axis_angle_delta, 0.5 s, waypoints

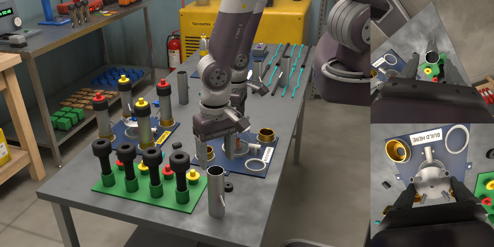R 366 56 106, 0 0 -100, -2 100 0, 87. L 334 359 177, 0 0 -100, 68 73 0, 63. Base. Camera 102 1049 681, 36 -80 -48, -92 -38 -6

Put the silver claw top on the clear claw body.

right position: 0.0 0.0 -0.6; rotation: 0.60 -0.77 -0.21 0.1; gripper: 8.3
left position: 0.0 0.0 0.0
base: 0.0 0.0 0.0
